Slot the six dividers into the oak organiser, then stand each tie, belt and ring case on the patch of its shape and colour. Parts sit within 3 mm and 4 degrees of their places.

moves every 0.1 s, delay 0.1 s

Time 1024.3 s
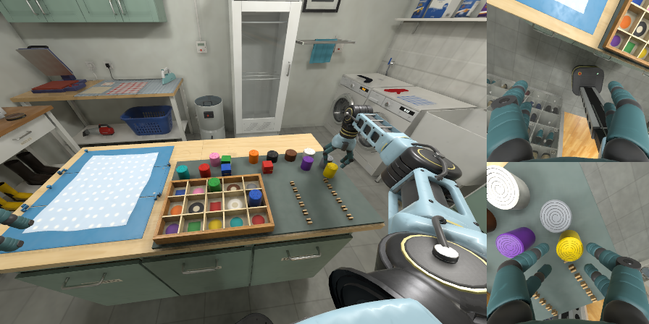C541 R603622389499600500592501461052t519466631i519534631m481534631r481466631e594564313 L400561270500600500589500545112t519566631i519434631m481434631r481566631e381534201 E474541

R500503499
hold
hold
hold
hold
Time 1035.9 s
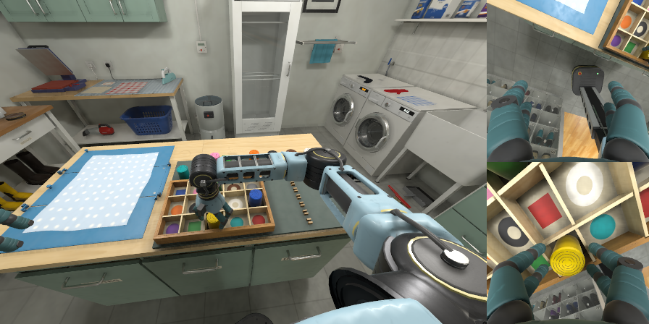C541 R476628323500600500592500461060t519461630i519538631m481538631r481461631e552573326 L400561270500600500589500545112t519566631i519434631m481434631r481566631e382534201 E474541

R501497500
R501490500
R503480502500501500500
R507469507500505500500
R514463516500510500500
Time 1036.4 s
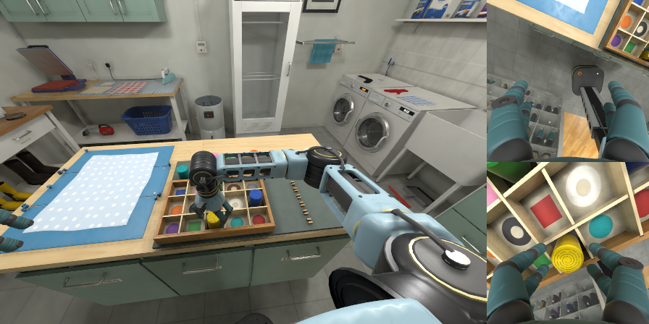C541 R476623324500600500591500460060t519462630i519538631m481538631r481462631e553571327 L400561270500600500589500545112t519566631i519434631m481434631r481566631e382534201 E474541

R525464530500518500500
R536468545500524500500
R544477556500528500500
R550485562500529500500
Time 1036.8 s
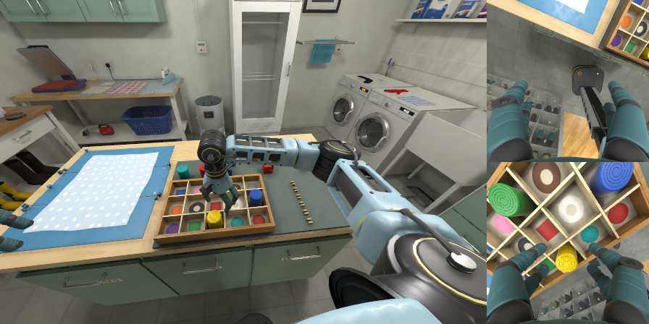C541 R485613336500600500580500441060t519462630i519538631m481538631r481462631e561567327 L400561270500600500589500545112t519566631i519434631m481434631r481566631e382534201 E474541

R552492565500529500500
R552496566500528500500
R553498566500528500500
R553499566500527499500
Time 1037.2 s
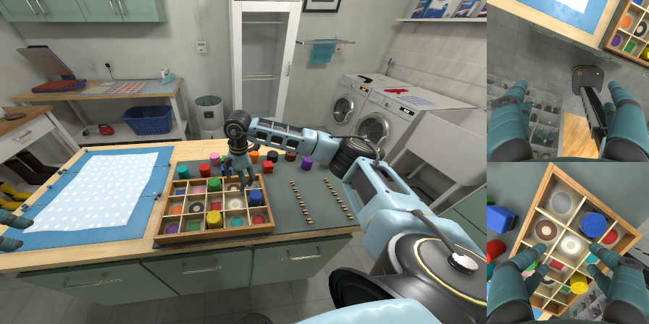C541 R500611356499600499559500419060t519462630i519538631m481538631r481462631e570565325 L400561270500600500589500545112t519566631i519434631m481434631r481566631e382534201 E474541

R553500567501527499500
R552502566501526499500
R552506565501525499500
R550511562501524500500
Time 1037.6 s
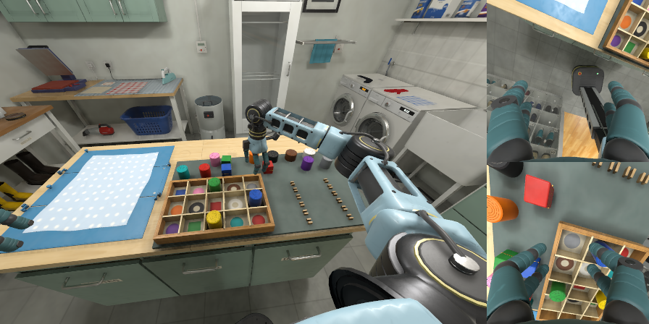C541 R516611377500600499533499406060t519462630i519538631m481538631r481462631e572564325 L400561270500600500589500545112t519566631i519434631m481434631r481566631e382534201 E474541

R544517555501521500500
R536523545502517499500
R526528531
R516528519
